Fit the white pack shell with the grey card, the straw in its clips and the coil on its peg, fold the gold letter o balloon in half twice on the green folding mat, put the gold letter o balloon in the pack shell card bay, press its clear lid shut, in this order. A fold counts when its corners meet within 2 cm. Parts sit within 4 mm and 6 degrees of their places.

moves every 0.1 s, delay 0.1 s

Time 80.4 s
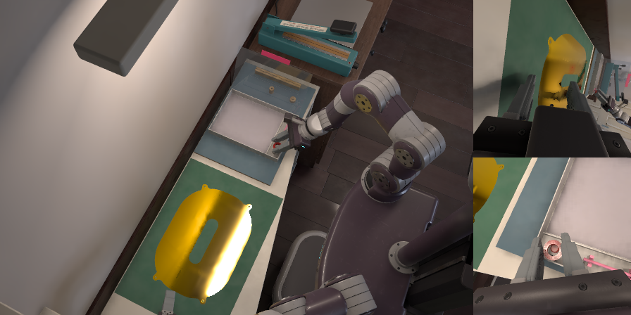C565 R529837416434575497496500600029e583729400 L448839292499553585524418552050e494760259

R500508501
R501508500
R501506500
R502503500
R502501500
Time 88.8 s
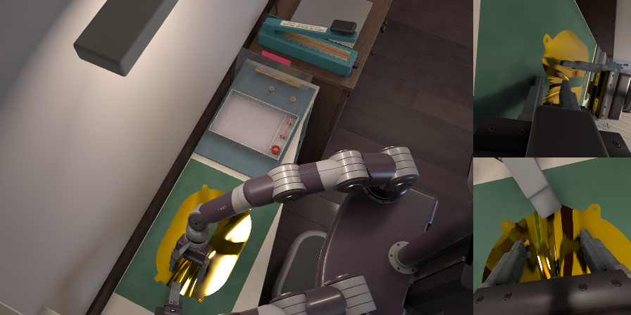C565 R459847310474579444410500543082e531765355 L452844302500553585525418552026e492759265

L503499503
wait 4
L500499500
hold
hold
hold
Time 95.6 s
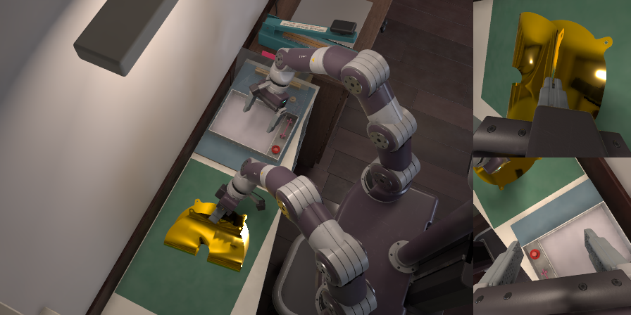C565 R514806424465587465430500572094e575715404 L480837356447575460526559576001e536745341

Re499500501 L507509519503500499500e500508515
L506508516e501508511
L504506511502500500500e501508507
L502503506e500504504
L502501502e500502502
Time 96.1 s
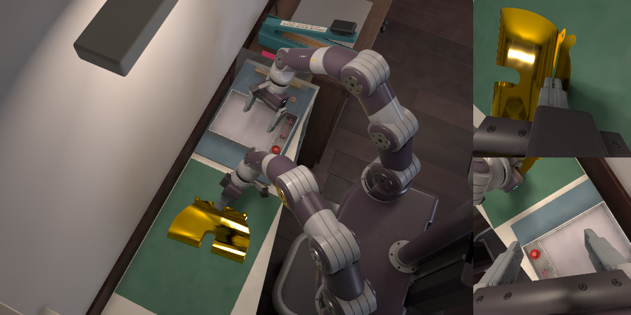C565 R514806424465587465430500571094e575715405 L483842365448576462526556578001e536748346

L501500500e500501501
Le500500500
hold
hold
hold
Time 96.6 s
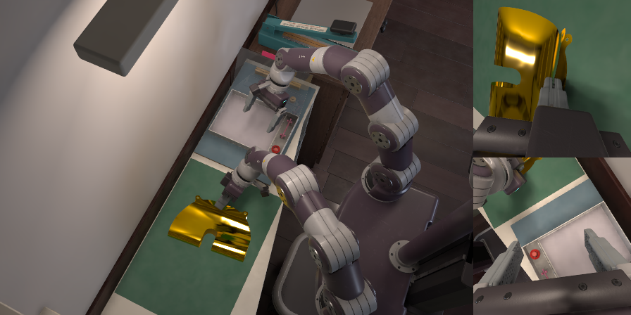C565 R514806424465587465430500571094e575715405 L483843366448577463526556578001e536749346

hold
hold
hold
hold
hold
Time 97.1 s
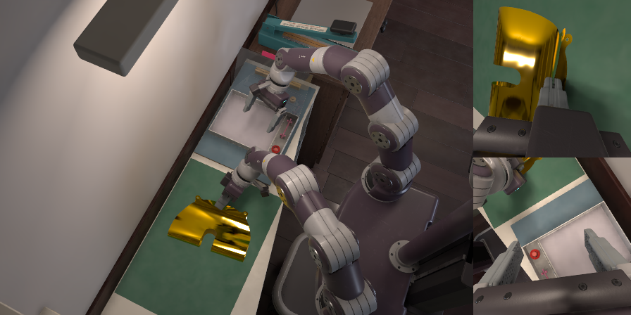C565 R514806424465587465430500571094e575715405 L483843366448577463526556578001e536748346

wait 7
R500499499500500500460 L500499499500500500535
R500499499500500500460
R501499498500500500460
R501499498501500500488 L501499499
hold
R500499499500500500500
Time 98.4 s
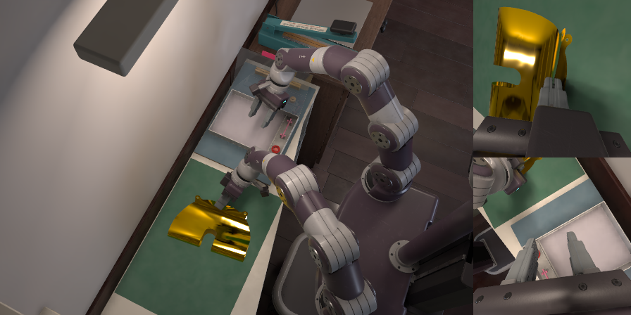C565 R514807424465587465430500571045e575715404 L483843366448577463527556578023e536748346

hold
hold
hold
hold
L500498499501500500500
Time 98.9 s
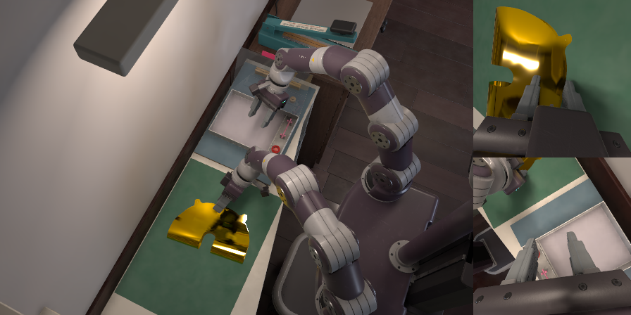C565 R514807424465587465430500571045e575715405 L483843366448577463526556578036e536748346

R501498499 L499494498504501500500
L497489497508503499500
L494482495515504498500
R500499497 L491477492521504498500
R497501490500498501500 L489476489525502497500
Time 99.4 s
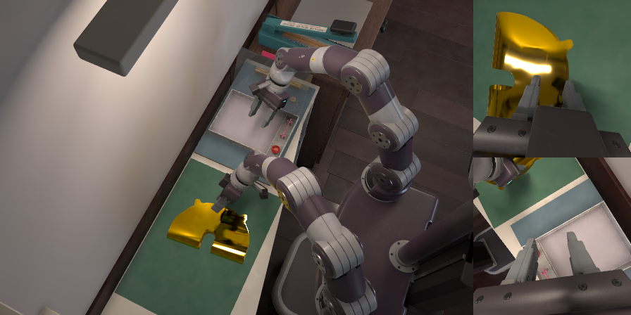C565 R514806424465587465430500571045e575715405 L481837364447582479531542586036e536736336

R492503481499496501500 L487477486526500495500
R486506467498493502500 L485480484526498494500
R481509456498490502500 L483483483525497493500
R478510450497488503500 L482486482525496492500
R477511446497487503500 L479488481525495491500
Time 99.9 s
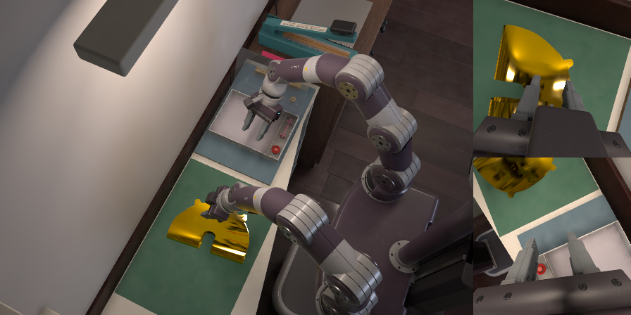C565 R507810407468585458421500562045e568717400 L472826356455587520531494595036e532723314

R477511446497488503500 L478491480524495490500
R477511447496488503500 L479495480524496489500
R480511447496489503500 L481498480524497488500
R483511447497490503500 L481500479523498487500
R486511448498492502500 L481503480523500486500
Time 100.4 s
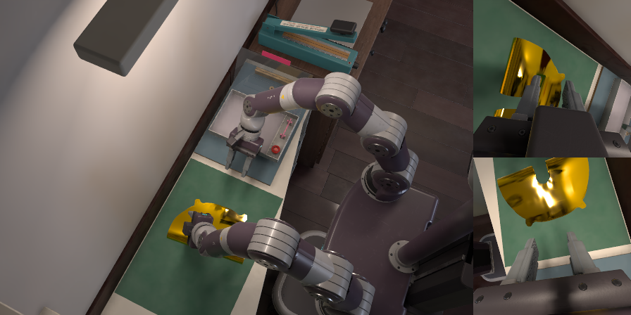C565 R495817378475581447410500543045e556723390 L461823345469577556518447583036e513722300

R489511449498493502500 L481505481522502485500
R492512450498495501500 L482508483521505485500
R495512451498497501500 L484512484521509486500
R498512451499498501500 L487515486519513487500
R500512452 L490518488516516489500
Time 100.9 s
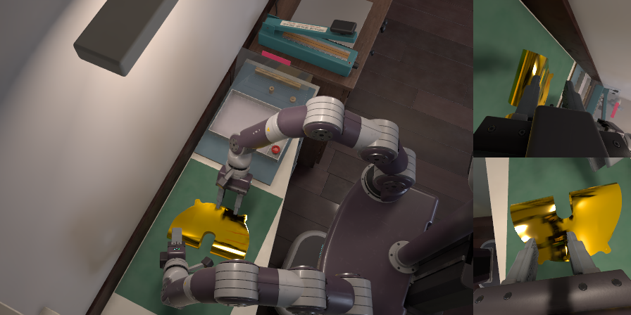C565 R490824350479579443406499533045e549728377 L451827334495554584505416554036e494746285

R501512454499499500500 L493521491512519493500
R501511458 L496522494509520497500
R501507470 L498518497505516499500
R501504481500500500500 L500512499503510500500
R501501491 L502505502501505501500
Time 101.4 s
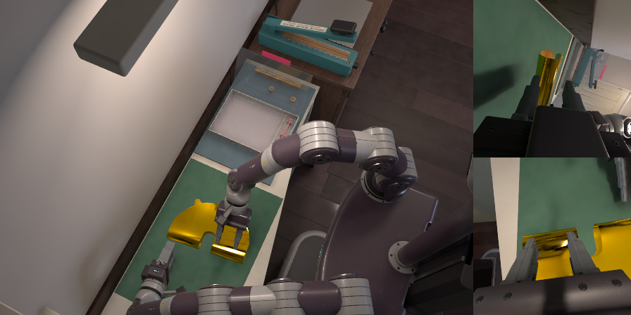C565 R491830328481579442405500532045e547731366 L447837329528538588511407536036e487778282

hold
hold
hold
hold
hold
R502499501 L502499501
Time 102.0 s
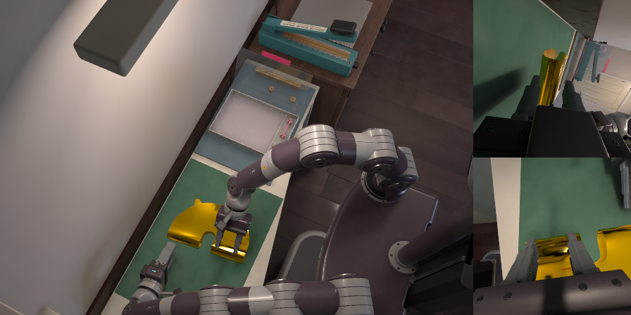C565 R491830327481579442405500532045e547732366 L448838330530537588512407535036e487779282

R502499502 L502499502
hold
hold
hold
R501503498 L502499501
R500507495 L503500502501500500500
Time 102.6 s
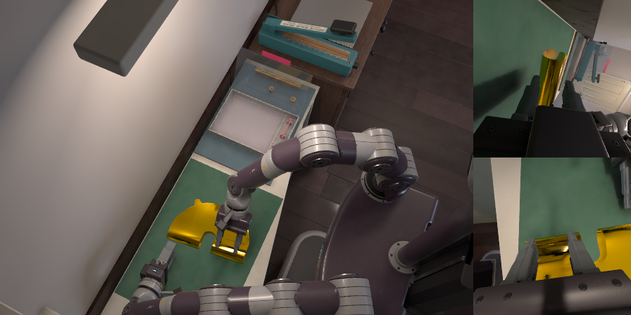C565 R491831327481579442405500532045e547732366 L448839330530537588512407535036e487779282

R499512492500501500500 L503501504502500499500
R499517491 L503502504503500499500
R500517495 L504503505503500499500
R502515499 L505503505503500499500
R502514500 L505502505503500500500
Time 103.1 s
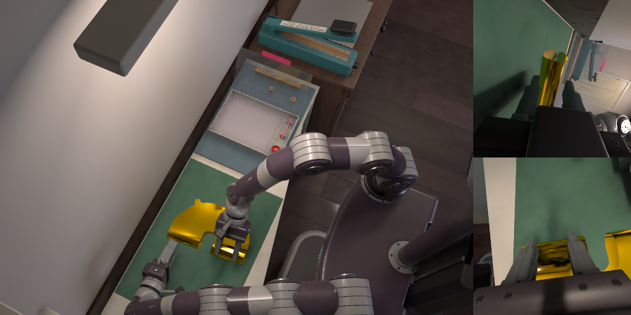C565 R490839323480579442405500533045e543738363 L449840333531532589510405531036e487783283

R501515500 L504503506502500500500
R500514499 L504502507502500499500
R500513499 L505501507
R501509499 L505500508
R502506499 L505499509
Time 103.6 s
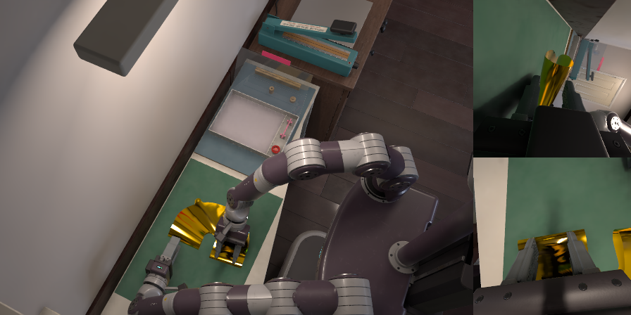C565 R490847323480579442405500533045e541744363 L451842336531529590510404528036e487784285

L504499507
L502499504
L501499502
hold
hold
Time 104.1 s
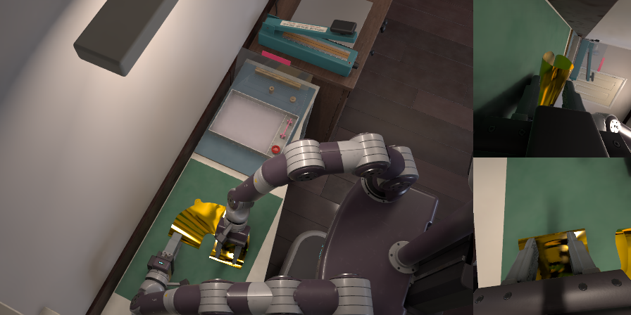C565 R490848323480579442406500533045e540744362 L451842339531529590510404528036e487783286

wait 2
L501499500500500500490
L501499500500500500490
L501499500500500500490
L501499500500500500490
L502499500500500500491
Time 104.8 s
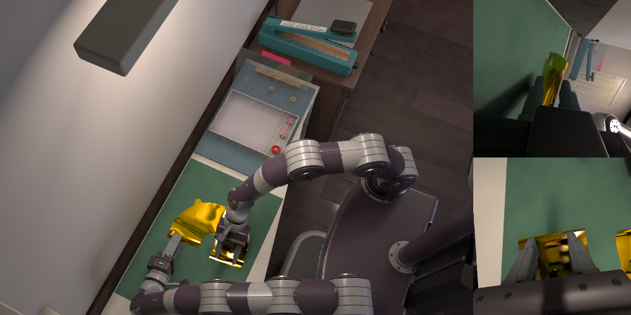C565 R490848323480579442406500533045e541744362 L451842338531529590510404528016e487784286

L502498500500500500492
L501498501500500500495
hold
hold
hold
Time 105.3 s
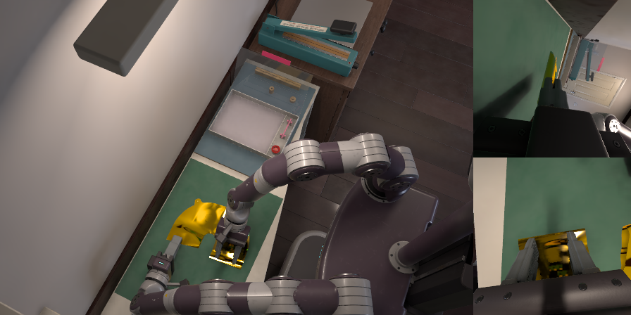C565 R490848323480579442406500533045e541744362 L451842339531529590509404528002e487783286

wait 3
R502497501
R502493503
R502486504
R503482505
R503484505
R503489503
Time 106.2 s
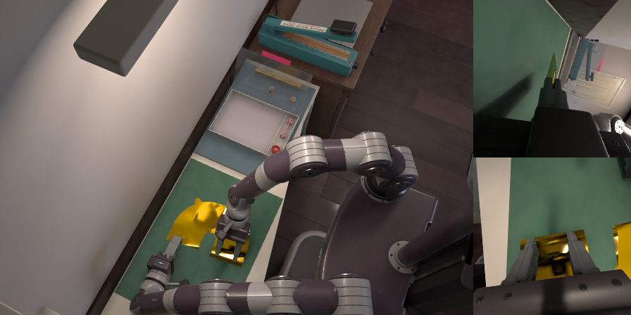C565 R490842324480579442406500533045e543739364 L451842339531529590509404528002e487783286

R502495502
hold
hold
R501499500
R502499501499501500460
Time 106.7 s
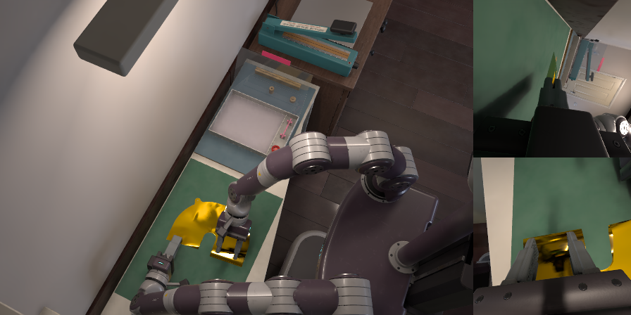C565 R491840325480579442405500533045e543738364 L451842339531529590509404528002e487783286

R504499508498502501460
R508498518496503502460
R515497531493505503488
R521498543490507504500
R523498549489508505500
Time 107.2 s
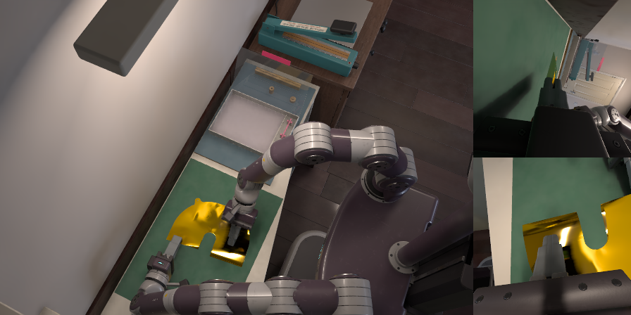C565 R496839338472572436409500540000e547737375 L451842339532529590509404528002e487783286

R522499548489508505500
R516505534492506504500
R509512519496503502500
R504517508
R502518502
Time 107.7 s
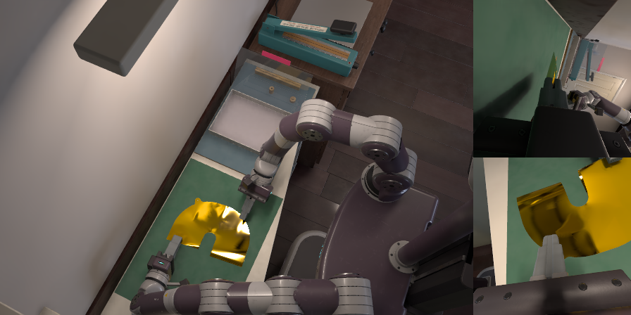C565 R503844355462562431413500548000e549743389 L451842339531529590509404528002e487783286

R501513500
R501508500500501500500
hold
R502504500
hold
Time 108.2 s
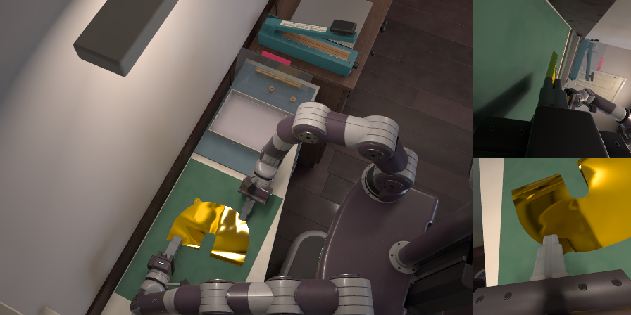C565 R502847355461561431413500549000e547747389 L452842338531529590510404528002e487783286

hold
hold
L502496499502501504500
L504493499505502509500
L507487498509504516500
L510483496512506521500
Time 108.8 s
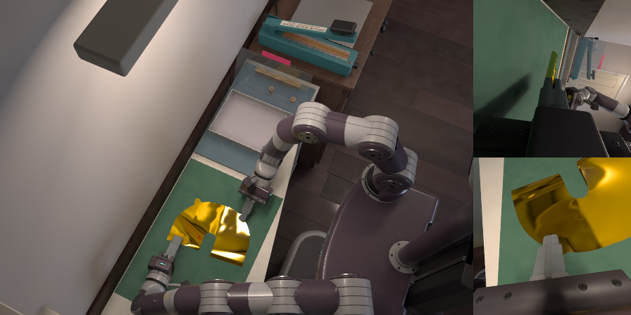C565 R502847355461561431413500549000e547747390 L453840338531527591519404522002e487780285

L511480495513507525500
L511480496513507526500
L512480496514507526500
L513482495514507526500
L515484494514506527500
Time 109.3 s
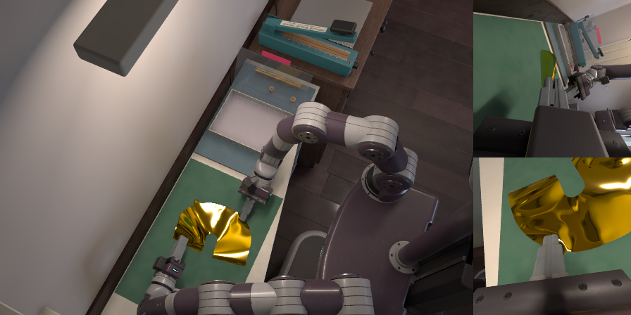C565 R502847355461561431413500549000e547747390 L458830336531520593563423495002e488769283

L518486493513506527500
L520489493513505527500
L521491493513505527500
L522492492512505527500
L522493492512504528500
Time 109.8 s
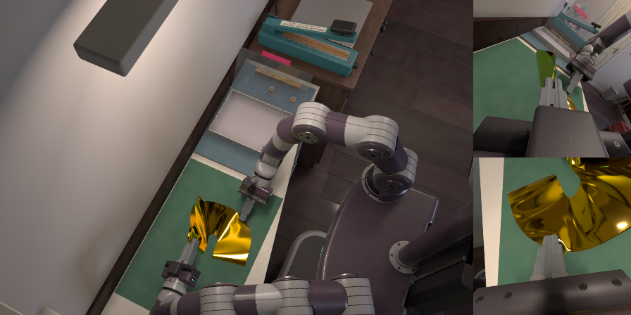C565 R502847355461561431413500549000e547747390 L469824332531513594591468474002e490761280

L522495493511505528500
L521498493510505528500
L519501494509505528500
L519503494509505529500
L518504494508504529500
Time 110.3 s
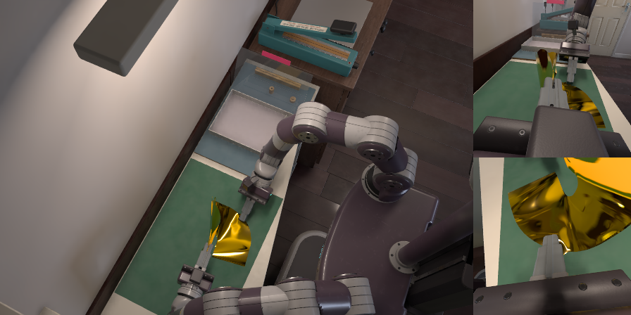C565 R502847355461561431413500549000e547747390 L480823328533513594590525465002e493756277

L517505494508504529500
L516507495508505529500
L515508496508505529500
L513509496508504529500
L510511496508505529500
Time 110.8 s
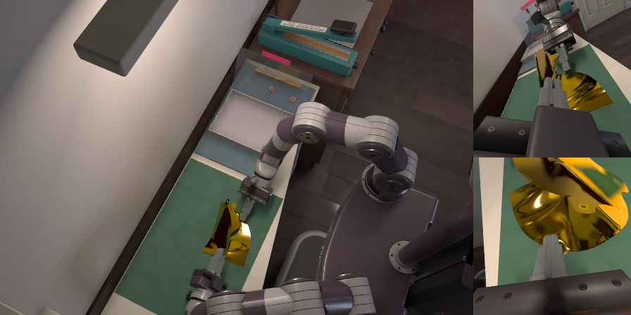C565 R502847355461561431413500549000e547747390 L488827325533517593559573466002e495755275

L509512497508506529500
L508513498508505528500
L507513498508505527500
L507511499507505526500
L506508499505504519500
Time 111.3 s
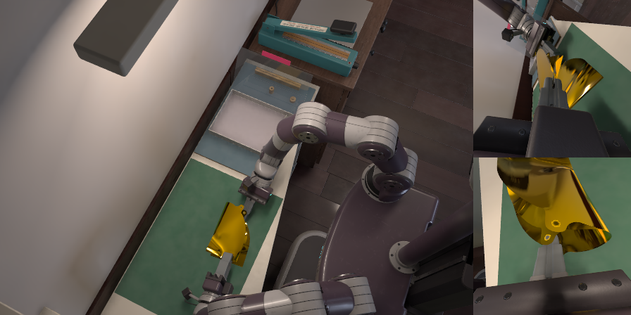C565 R502847355461561431413500549000e547747390 L493835323532521592508597475002e495759273

L504505499503502512500
L502502500501501506500
hold
hold
hold
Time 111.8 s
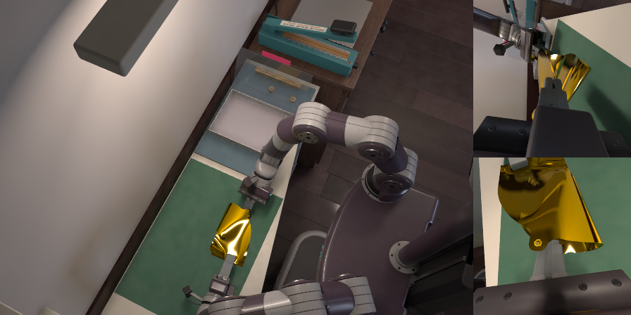C565 R502847355461561431413500549000e547747390 L494837323532523592492597479002e496759273

Le494500499
L501501500499499501500
L502504500498498501500
L503508500495497501500
L503513500492496503500
L503515500489496504500
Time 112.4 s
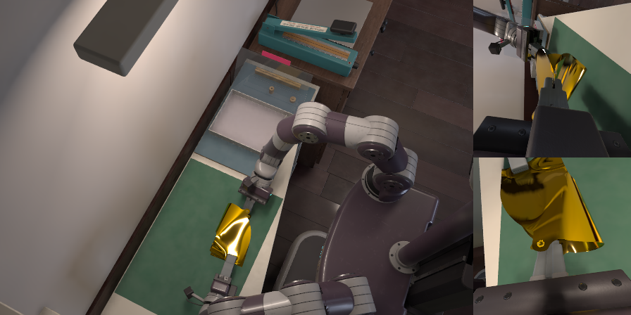C565 R502847355461561431413500549000e547747390 L494840323528528592492596473002e496758273

L502515500488497504500
L502512500489499503500
L501508501492500502500
L501504501
hold
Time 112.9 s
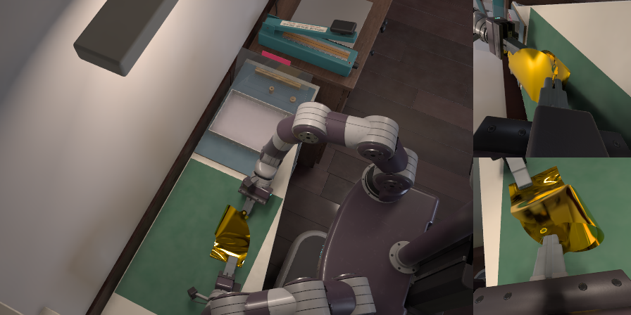C565 R502847355461561431413500549000e547747390 L495846323523545587488589457002e497755275

hold
hold
R502502501
R504498503
R508492510
R510483516501499500500 L501499500499500501500
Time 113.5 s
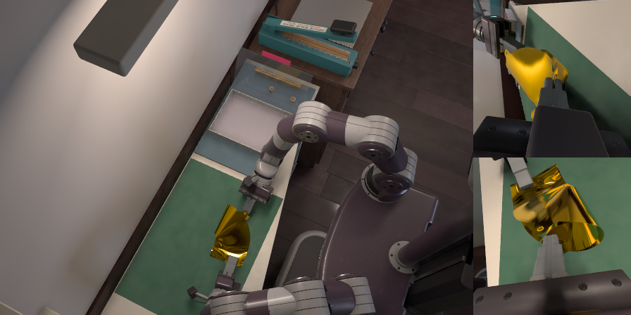C565 R504846357461562432413500549000e549745391 L495847323523545586488589457002e497755275

R507474513503493499500
R503468507506487497500
R497463499508483496500 L501500500
R492462491509481496500
R488469482510485496500
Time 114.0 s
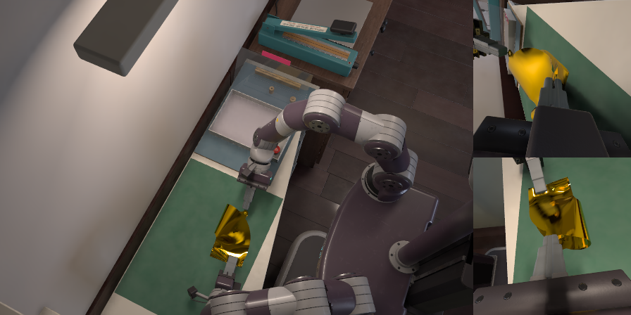C565 R504828359480571432404500527000e553730388 L495847323523546586488589456002e497754275

R487480473509492497500
R487493465508500498500
R487501463507505499500
R490503471504506499500
R494502481502505500500
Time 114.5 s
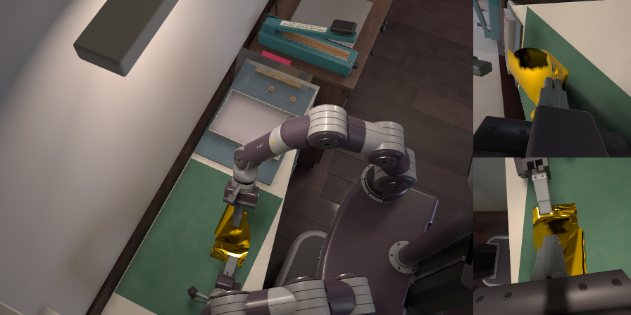C565 R497825341485581443404501527000e552727374 L495847323523546586488589456002e497754275

R498500492
L501499501500500500500
R501499500500500500500
hold
hold
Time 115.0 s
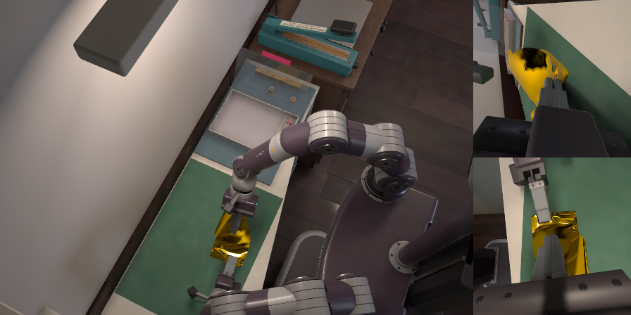C565 R496825339484581444404500529000e552727372 L495847323523545586488589456002e497754275

R500504498500500500540
R499510495501501500540
R498519491502502500540
R497526488502502500514
R497528490502502500500
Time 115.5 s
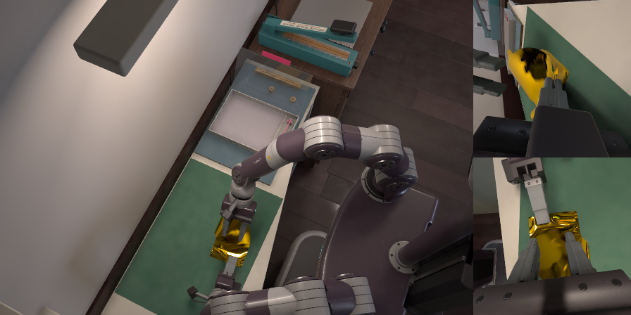C565 R494833335483583446405500530045e548732369 L495847323523545586488589456002e497754275

R498528493
R499525498
R500522502
R501514509
R500507516
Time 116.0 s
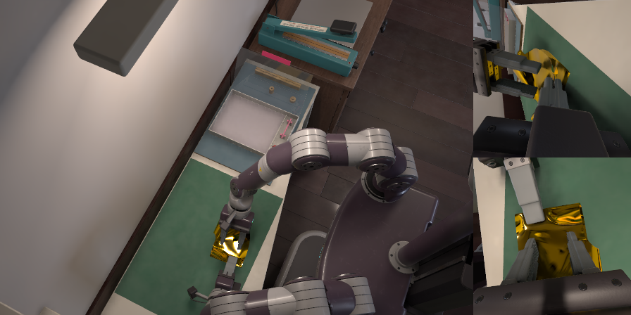C565 R493846335483583447405500531045e543741368 L495847323523545586488589456002e497754275

R500503520
R499500521
R500499521
R501499520
R503499520
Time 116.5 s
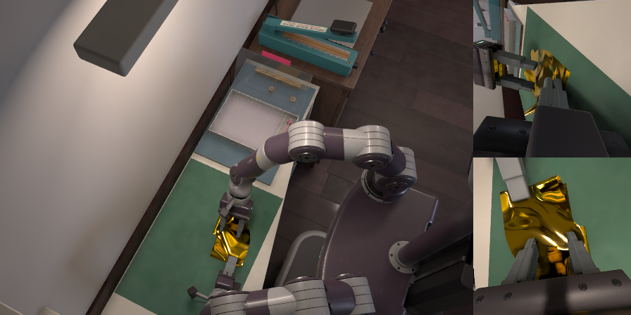C565 R493847346482583447405500531045e543742375 L495847323523545586488589456002e497754275

R504499520
R504499519
R504499517
R504499512
R503499507
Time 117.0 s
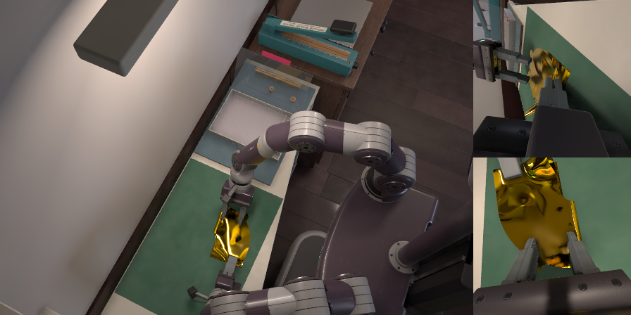C565 R494847355482583447405500532045e543741381 L495847323523545586488589456002e497754275

R502499503
hold
hold
L501498500500500500517
L501497500
L501498499
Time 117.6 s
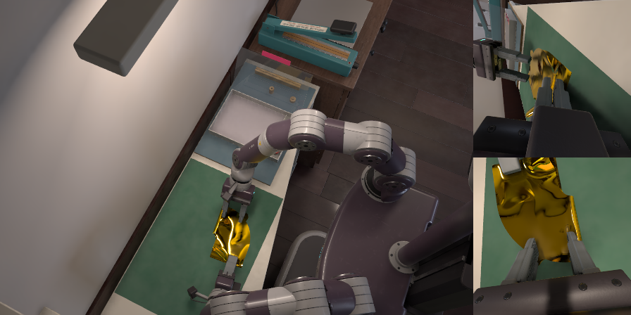C565 R494847356482583447405500532045e544741382 L495845323523545586488589457018e497753275

R500498500 L500496497
R501493500 L497492488
R502487499 L495490479
R501480496 L501490476499500500500
R499476490 L509490477498500501500
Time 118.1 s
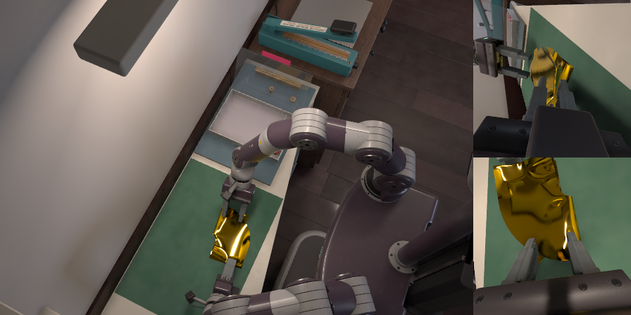C565 R494843356482583447405500532045e546737381 L493842316522546586488589456019e499750269

R498480475499500500500 L521490479496500501500
R496487461 L530491481494500501500
R495492452498500500500 L534491482494500502500
R493494449498500501500 L534491482494500502500
R494498452 L534491483494500501500
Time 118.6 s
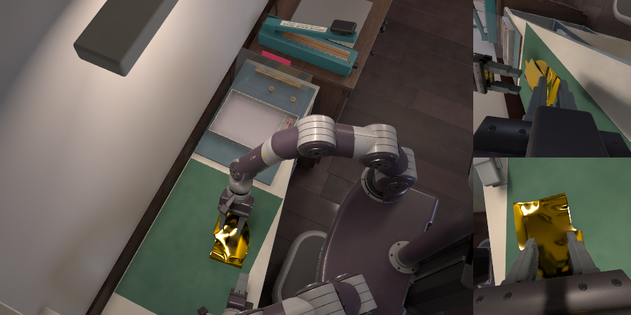C565 R492835337482582446405500532045e547734368 L507838305520554582486584448019e509739261

R495502460498500501500 L531492485494500501500
R497511475 L524494489
R498518488 L516496493497501500500
R499522495
R500521497 L503499500
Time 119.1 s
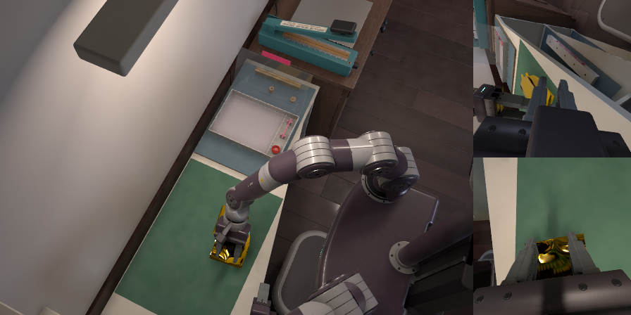C565 R490841321482581445405500532045e543741361 L519835298518560578486580442019e517733258

R500515498
R501509499
R501504500
hold
R501495501
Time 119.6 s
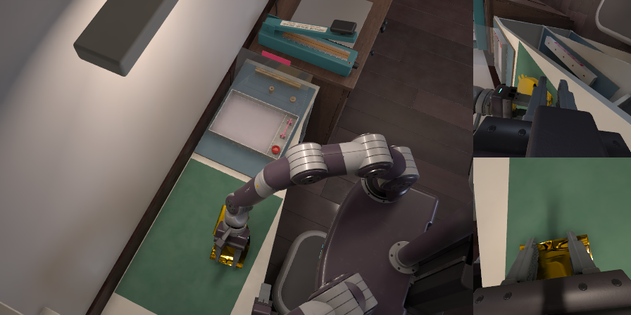C565 R490847320482581444405500532045e542745360 L519835298519560578486580441019e516733258

R501489501
R500481501
R499476504
R495479514
R490486525
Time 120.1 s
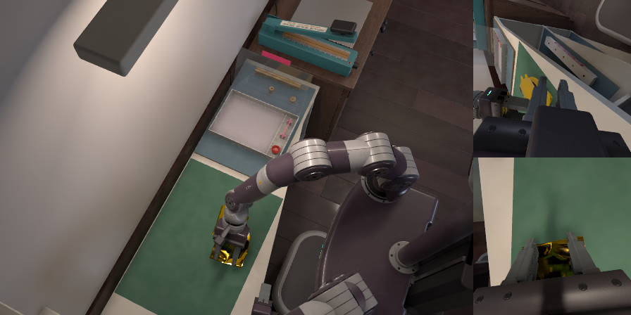C565 R489839322481581444405500532045e544738363 L519835298519560578486580442019e516733258

R486492534499500500500
R483494537
R483495538499500500500
R484495538499500501500
R485495537
